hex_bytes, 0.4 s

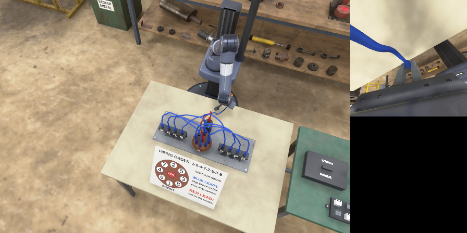R 343 1472 920, 32 88 35, -74 0 67, 15. Base. Camera 1529, -3 87 49, 100 3 0

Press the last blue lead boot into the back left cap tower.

7D09AF65C74AB0A618FF4800800800
